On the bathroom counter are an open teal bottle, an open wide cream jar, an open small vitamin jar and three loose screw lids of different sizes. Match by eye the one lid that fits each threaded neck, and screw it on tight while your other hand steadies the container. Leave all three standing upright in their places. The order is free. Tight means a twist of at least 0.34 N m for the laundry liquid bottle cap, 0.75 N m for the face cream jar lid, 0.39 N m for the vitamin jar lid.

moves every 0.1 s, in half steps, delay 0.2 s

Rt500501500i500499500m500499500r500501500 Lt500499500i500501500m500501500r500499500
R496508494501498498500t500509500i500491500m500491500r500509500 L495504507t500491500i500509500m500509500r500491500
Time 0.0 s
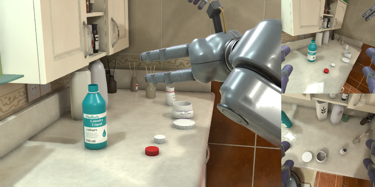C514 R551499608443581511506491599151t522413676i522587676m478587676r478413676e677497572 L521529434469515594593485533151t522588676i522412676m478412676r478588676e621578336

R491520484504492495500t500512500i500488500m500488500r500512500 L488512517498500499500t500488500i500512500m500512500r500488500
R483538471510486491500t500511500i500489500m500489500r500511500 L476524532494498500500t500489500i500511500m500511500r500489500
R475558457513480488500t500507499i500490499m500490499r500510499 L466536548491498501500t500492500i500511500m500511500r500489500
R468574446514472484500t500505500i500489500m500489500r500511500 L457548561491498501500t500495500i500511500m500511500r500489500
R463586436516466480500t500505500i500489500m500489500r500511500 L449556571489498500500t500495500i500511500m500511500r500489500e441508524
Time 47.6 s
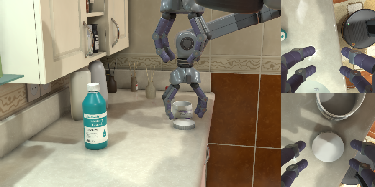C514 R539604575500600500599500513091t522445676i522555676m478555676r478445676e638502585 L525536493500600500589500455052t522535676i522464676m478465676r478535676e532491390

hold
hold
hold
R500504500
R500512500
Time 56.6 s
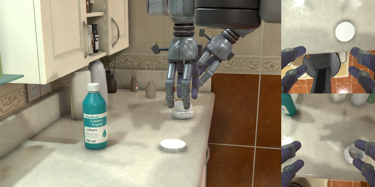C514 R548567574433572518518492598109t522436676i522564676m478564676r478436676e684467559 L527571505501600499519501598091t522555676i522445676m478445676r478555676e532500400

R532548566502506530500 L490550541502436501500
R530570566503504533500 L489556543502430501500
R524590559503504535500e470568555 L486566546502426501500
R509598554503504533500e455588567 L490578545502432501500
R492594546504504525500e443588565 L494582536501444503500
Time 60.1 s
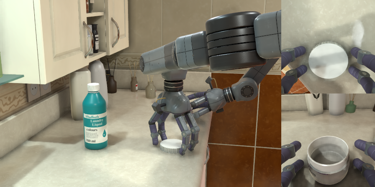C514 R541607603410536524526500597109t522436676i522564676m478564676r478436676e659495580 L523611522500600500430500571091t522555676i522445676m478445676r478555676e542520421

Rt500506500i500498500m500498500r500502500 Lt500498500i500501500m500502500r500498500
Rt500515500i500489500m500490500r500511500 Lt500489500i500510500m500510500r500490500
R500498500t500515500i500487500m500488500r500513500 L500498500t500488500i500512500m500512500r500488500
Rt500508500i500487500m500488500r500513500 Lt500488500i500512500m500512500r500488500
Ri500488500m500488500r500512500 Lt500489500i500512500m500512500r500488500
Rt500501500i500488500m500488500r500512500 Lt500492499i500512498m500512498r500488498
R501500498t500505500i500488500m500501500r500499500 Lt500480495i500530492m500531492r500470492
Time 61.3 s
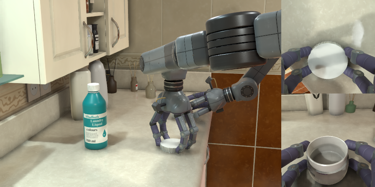C514 R541607603410536524526500597067t522457676i522543676m478552676r478448676e659495580 L523611522500600500430500571062t523540675i522458675m478458675r478541675e542520421

Rt500535489i500447478m500447483r500552484
Rm500449484
R500500500499500502500i500449479m500450484r500552484
hold
hold
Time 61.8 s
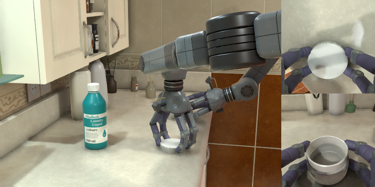C514 R541607603410536524526500597063t522458675i522540676m478548676r478450676e659495580 L523611522500600500430500571062t523540675i522459675m478458675r478541675e542520421

Rt500522494i500459486
Rt500477500i500519501
Rt500482501
Rt500474499i500519500
Rt500478497i500519499
Rt500481497i500518498
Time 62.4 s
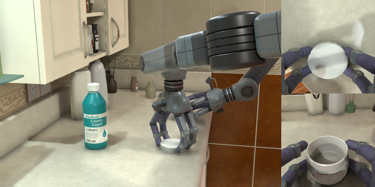C514 R541607603410535524526500597087t522444676i522550677m478548676r478450676e658495581 L523611522500600500430500571062t523540675i522459675m478458675r478541675e542520421

Rt500486498
Rt500490499i500510499
Rt500491499i500507500
Rt500491499i500506500
hold
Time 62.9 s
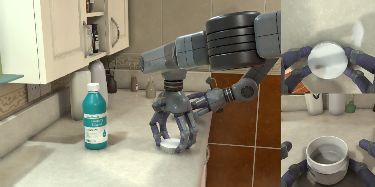C514 R541607603410535524526500597141t522415673i522575675m478548676r478450676e658495581 L523611522500600500430500571062t523540675i522459675m478458675r478541675e542520421

hold
R499492497 L500494500
R498484493500498500500 L500484500499498497500
R497472480500494500500 L499470497499494497500
R497464461501490498500 L501458498500488500500
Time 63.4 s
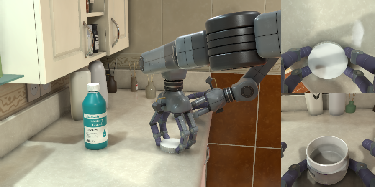C514 R541607603410535524526501597151t522407672i522580675m478548676r478450676e659495580 L523611522500600500430500571062t523540675i522458675m478458675r478541675e542519421

R493470434501486498500 L501444498500474500500
R489482411501480498500e513492494 L499436497500462500500
R486494402499476497500e505500498 L499438497500452500500
R486498402498476499500 L499444497498446499500
R486500400500476500500 L499450497498444499500
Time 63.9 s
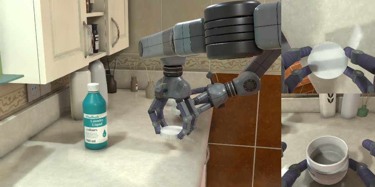C514 R539600589408537514515500599151t522408672i522580675m478548676r478450676e663491578 L523598522501600500417500556062t523540675i522458675m478458675r478541675e540514419

R487500398500476500500 L499454497500442500500
R487500398498476499500 L499458496500442500500
R485500397498476499500 L501460498500442500500
R485500399500476500500 L501462498498442499500
R486500400500476500500 L499462496498442499500
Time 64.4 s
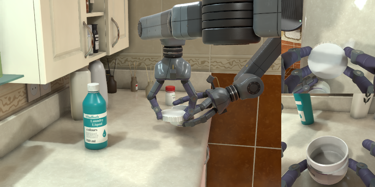C514 R535600560407537493493500600151t522408672i522580675m478548676r478450676e660492580 L522584521500600500400500506062t523540675i522458675m478458675r478541675e538507417

R486500400499476502500 L499464496500442500500
R485500399499476502500 L498466493500442500500
R486504400500476500500 L496472486498442499500
R488508407500478500500 L496480482498442499500
R490518426497482501500 L497498480500442500500
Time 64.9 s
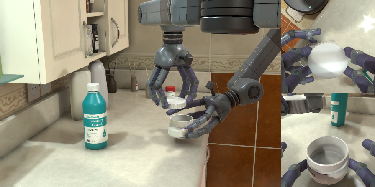C514 R531600532411536473471500596151t522408672i522580675m478548676r478450676e652497582 L522574520500600500413500451062t523540675i522459675m478458675r478541675e538502416

R493526447499488502500 L498516480500442500500
R495528471500494500500 L497534484500444500500
R498522487500496500500 L499544491500446500500
R501514496500498500500 L500556494498458499500i501548483m501548483r501453483
R502508501 L501564496500472500500i501548483m501548483r501453483
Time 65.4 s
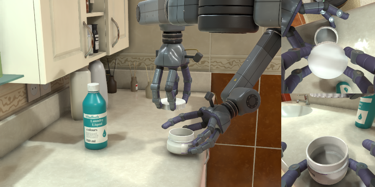C514 R529605514415536460458500591151t522408672i522580675m478548676r478450676e643505584 L521576516501600500452500413062t523540675i522458675m478458675r478541675e536502411

R500502500 L501556496500484500500i501548483m501548483r501453483
L499542497500494500500i501548482m501548482r501453482
L498526499i501548482m501548482r501453482
L502514501i501548483m501548483r501453483
Li501548483m501548483r501453483
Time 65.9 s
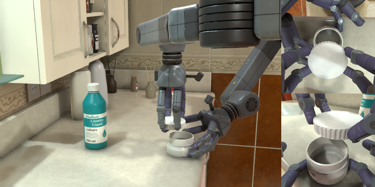C514 R529607513416535459457500590151t522408672i522580675m478548676r478450676e641506584 L521590514501600499475499403062t523540675i522458675m478458675r478541675e536509411

L500500500i501548483m501548483r501453483
L498500499i501548482m501548482r501453482
Li501548482m501548482r501453482
Li501548483m501548483r501453483
L500500500500498500500i501548483m501548483r501453483
L505500498i501548483m501548483r501453483
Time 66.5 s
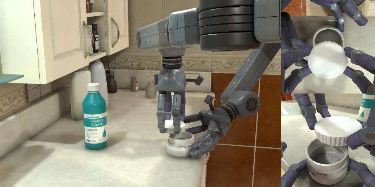C514 R529607513416535459457500590151t522408672i522580675m478548676r478450676e641506584 L521592515501600499474500403062t523540675i522458675m478458675r478541675e536510411

L510500495501500503500i501548482m501548482r501453482
L517502493i501548482m501548482r501453482
L522504493i501548483m501548483r501453483
L522506493i501548483m501548483r501453483
L519508494i501548483m501548483r501453483
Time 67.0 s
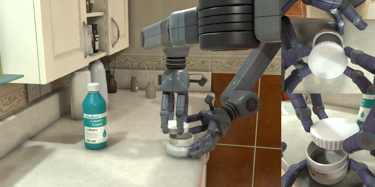C514 R529607513416535459457500590151t522408672i522580675m478548676r478450676e641506584 L524593514499600500475500403062t523540675i522458675m478458675r478541675e536509410

L515508495i501548482m501548482r501453482
L510506497i501548482m501548482r501453482
L504508499i501548483m501548483r501453483
L500510500i502548483m501548483r501453483
L500510500i502548483m502548483r502453483
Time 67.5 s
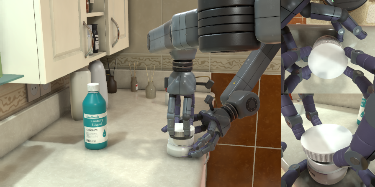C514 R529607513416535459457500590151t522408672i522580675m478548676r478450676e641506584 L528595512499600500475500403062t523540675i522458675m478458675r478541675e535510408

L500508500i502548482m502548482r502453482
L500508500i502548482m502548482r502453482
L500508500i502548483m502548483r502453483
L501506498i502548483m502548483r502453483
Li502548483m502548483r502453483
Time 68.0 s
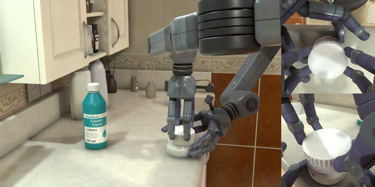C514 R529607513416535459457500590151t522408672i522580675m478548676r478450676e641506584 L528597513500600500475500403062t523540675i522458675m478458675r478541675e535511409

Li502548482m502548482r502453482
Li502548482m502548482r502453482
Li502548483m502548483r502453483
L500502500i502548483m502548483r502453483
L500506500t499467488i502548482m502548483r502453482
L500510500i502548482m502548483r502453482
L500510500i502548483m502548483r502453483
L500506500500508500500i502548483m502548483r502453483
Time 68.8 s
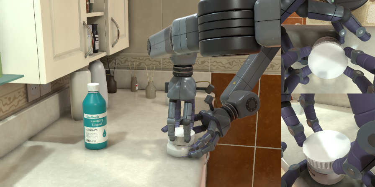C514 R529607513416535459457500590151t522408672i522580675m478548676r478450676e641506584 L528598512500600500475500403062t523539675i522458675m478458675r478541675e535512409

L498502499501522498500i502548483m502548483r502453483
L498502499501540498500t499468489i502548482m502549482r502453482
L500502500500562500500i502548482m502549482r502453482
L500502500502578501500i502548482m502549482r502453482
L500502500502590501500i502548483m502548483r502453483
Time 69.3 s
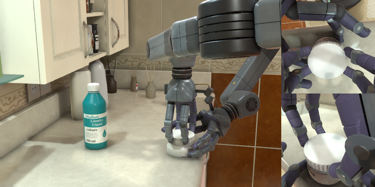C514 R529607513416535459457500590151t522408672i522580675m478548676r478450676e641506584 L528600512501600500459500409062t523539675i522458675m478458675r478541675e536513409

L500502500500596500500i502548483m502548483r502453483
L500502500500596500500i502548483m502548483r502453483
L500502500500596500500i502548482m502548482r502453482
L500502500500596500500i502548482m502548482r502453482
L500502500501596498500i502548483m502548483r502453483
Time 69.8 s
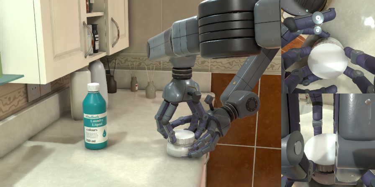C514 R529607513416535459457500590151t522408672i522580675m478548676r478450676e641506584 L528600512500600500404500471062t523539675i522458675m478458675r478541675e536512409

L502502501501596498500i502548483m502548483r502453483
L502502501502596501500i502548483m502548483r502453483
L502502501502598501500i502548482m502548482r502453482
L502502501500598500500i502548482m502548482r502453482
L502502501500596500500i502548483m502548483r502453483
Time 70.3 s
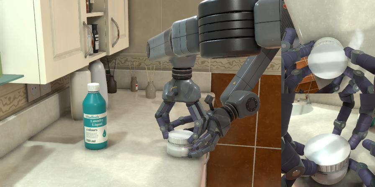C514 R529607513416536459457500590151t522408672i522580675m478548676r478450676e641506584 L528600513500600500419500559062t523539675i522458675m478458675r478541675e536512409

L502502501500596500500i502548483m502548483r502453483
L502502501501596498500i502548483m502548483r502453483
L503502499501596498500i502548482m502548482r502453482
L503502499500598500500i502548482m502548482r502453482
L503502499500598500500i502548482m502548482r502453482
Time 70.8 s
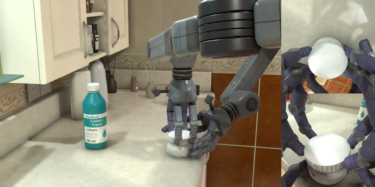C514 R529607513416536459457500590151t522408672i522580675m478548676r478450676e641506584 L528600513500600500499500600062t523539675i522458675m478458675r478541675e536512409

L503502499500596500500i502548483m502548483r502453483
L501502498500596500500i502548483m502548483r502453483
L501502498500598500500i502548482m502548482r502453482
L501502498500592500500i502548482m502548482r502453482
L501500498500584500500i502548482m502548482r502453482
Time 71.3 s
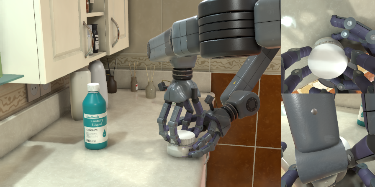C514 R529607513416536459457500590151t522408672i522580675m478548676r478450676e641506584 L529600513500600500580500561062t523539675i522458675m478458675r478541675e536512409

L501500498500574500500i502548483m502548483r502453483
L499500497500564500500i502548482m502548482r502453482
L499500497500556500500i502548482m502549482r502453482
L500500500500550500500i502548482m502548482r502453482
L500500500500540500500i502548482m502548482r502453482
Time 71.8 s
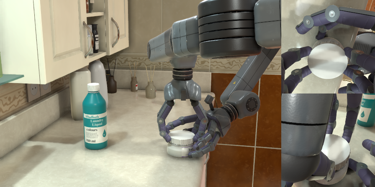C514 R529607513416536459457500590151t522408672i522580675m478548676r478450676e641506584 L529600513500600501599500488062t523539675i522458675m478458675r478541675e535512409

L501500498500534500500i503548482m503548483r503453482
L501500498500532500500t498468489i503548482m503548483r503453482
L498500499500528500500i503548482m503548483r503453482
L498502499500520500500i503548482m503548483r503453482
L500502500500516500500i503548482m503548483r503453482
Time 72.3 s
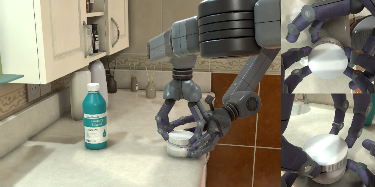C514 R529607514415536462460501592151t522407672i522580675m478544673r478447677e641506584 L529600512501600501590500456062t524539675i522458675m478458675r478541675e535512408

Li503548482m503548483r503453482
Li503548482m503548483r503453482
L500500500500506500500t499474492i502540488m502539488r502461488
L500500500500504500500t499490498i501516497m501516497r501484497
L500500500500504500500t500501500i500499500m500499500r500501500
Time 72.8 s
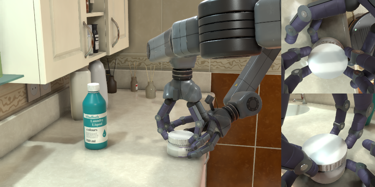C514 R529607514414536464461501592151t522407672i522580675m478543673r478446677e641506584 L529600513501600501587500451062t523539675i522458675m478458675r478541675e535513409

L500500500t500502500i500498500m500498500r500502500
L500498500t500503500i500498500m500497500r500502500
L500492500t500504500i500497500m500497500r500502500
L500482500t499508500i500494500m500493500r500506500
L500470500t498507501m500493501r500506501
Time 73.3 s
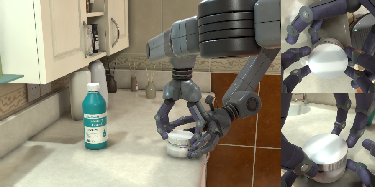C514 R529607514415536461459501591151t522407672i522580675m478544674r478448677e641506584 L528600512500600501588500453068t524542675i522455675m478455675r478545675e535512409

L500464500i500497501m500497501r500504501
L498462499i500499500
L498464499m500502500r500499500
L500472500
L500482500
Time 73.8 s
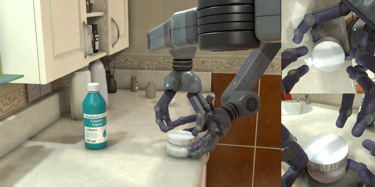C514 R529607513416536460457500590151t522407672i522580675m478546675r478449676e641506584 L528592513500600501587500451082t522550676i522450676m478449676r478551676e535509408

hold
L500498500
hold
hold
hold
hold
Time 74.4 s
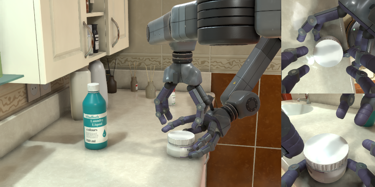C514 R529607513416536460457500590151t522407672i522580675m478546675r478449676e641506584 L528588513500600501587500451082t522551676i522450676m478450676r478550676e535507407

hold
L498500499
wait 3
R500494500 L500494500
R501484504 L501488498
R502472520500504500500 L501476498
R506466538501510498500 L501468496
R511472565501516498500e549470492 L501462492
R514482588500520500500 L498458487
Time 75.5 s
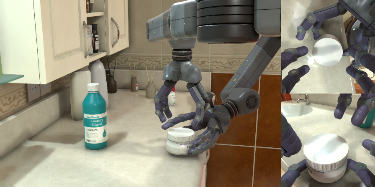C514 R529604515415536461458500591151t522407672i522580675m478546675r478449676e644503584 L528585513501600501587500451082t522551676i522450676m478450676r478550676e534506407

R515492596500522500500 L497456484
R514500598501522498500 L498458482
R513500602500524500500 L497460480
R514500600500524500500 L497460478
R515500601500524500500 L497458478
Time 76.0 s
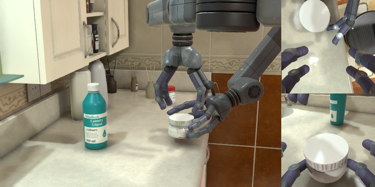C514 R532600539410538477475500597151t522407672i522580675m478546675r478449676e655495581 L528574509500600501587500451082t522551676i522450676m478450676r478550676e533500403

R514500598500524500500e524492492 L497458478
R514500600502524501500 L497460478
R514500600502524501500 L499460478
R516500599500524500500 L497458478
R514500598499524502500 L497460478
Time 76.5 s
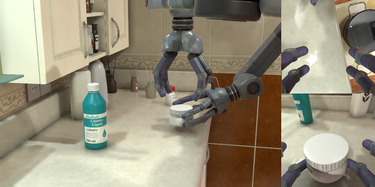C514 R536600571407537500500500600151t522407672i522580675m478546675r478449676e662491579 L527562503500600501587500451082t522551676i522450676m478450676r478550676e532494395

R512502598501524503500 L497460478
R512508591501522503500e502512501 L499460478
R510518574501518503500 L497462478
R507528551502514501500 L497464480
R503528527 L497468484
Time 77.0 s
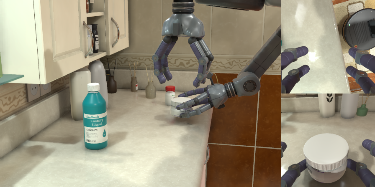C514 R540601596408536517519501598151t522407672i522580675m478546675r478449676e662492579 L526551497500600501587500451082t522551676i522450676m478450676r478550676e532490391

R500520511500504500500 L498476487
R501514503 L500484489
R502506501 L500490494e501490496
Le501492496
L500500500
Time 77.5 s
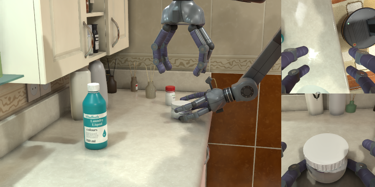C514 R541607604410535524526501597151t522407672i522580675m478546675r478449676e658495580 L526544493500600501587500451082t522551676i522450676m478450676r478550676e532487387

hold
hold
Rt500495499i500503500m500475496r500528496
R503504499t500501500i500501500m500499500r500500501
Rt500499500i500501500m500501500r500499500
R503504499t500499500i500501500m500502500r500498500
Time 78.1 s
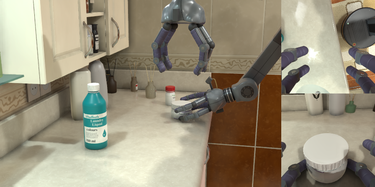C514 R541607604410535524526500597151t522405671i522581675m478546675r478449676e658495581 L526543493501600501587500451082t522551676i522450676m478450676r478550676e532486387

R503502497t500496499i500503500m500503500r500497500
R505498498t500498500i500507500m500512500r500489499
R515496495t500502502i500505500m500529500r500472499
R524492493t500507503m500531500r500474499
R528490493t500510504i500500501m500521500r500484499
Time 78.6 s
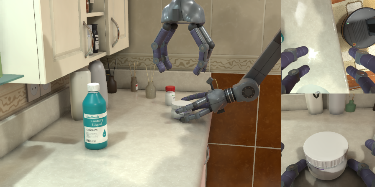C514 R542608603410536524526500597151t522403671i522587675m478555675r478440676e659495580 L526543493501600501587500451082t522551676i522450676m478450676r478550676e532486387

R526490492t500510503i500498501
R522494493t500508502i500496501
R515496495i500494500
R507498498t500503500
hold
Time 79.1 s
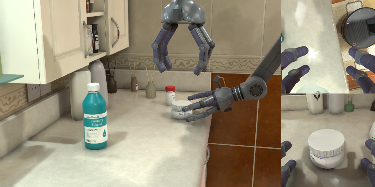C514 R549606601410536524526500597149t522416676i522585676m478582676r478419676e663491579 L526543493501600501587500451082t522551676i522450676m478450676r478550676e532486387

hold
hold
R510492497
R522480493
R536464489e540470478
R543452487
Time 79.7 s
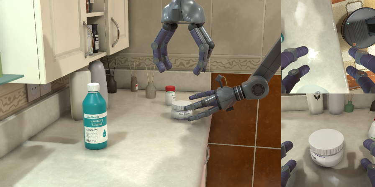C514 R551604601410536524526500597144t522419676i522582676m478582676r478419676e664490578 L526543493501600501587500451082t522551676i522450676m478450676r478550676e532486387

R540450489
R531454490
R519466494
R510480497
R504492499
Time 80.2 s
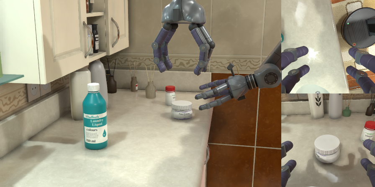C514 R561592598410536524526500597144t522419676i522582676m478582676r478419676e674479571 L526543493501600501587500451082t522551676i522450676m478450676r478550676e532486387

hold
hold
hold
hold
hold
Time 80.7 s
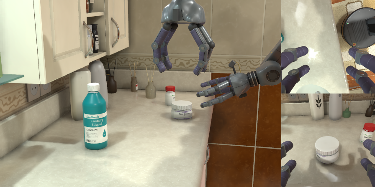C514 R562591598410536524526500597144t522419676i522582676m478582676r478419676e676477569 L526543493501600501587500451082t522551676i522450676m478450676r478550676e532486387

hold
hold
hold
hold
hold
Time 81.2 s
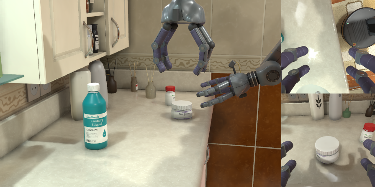C514 R562591598410536524526500597144t522419676i522582676m478582676r478419676e676477569 L526543493501600501587500451082t522551676i522450676m478450676r478550676e532486387

done
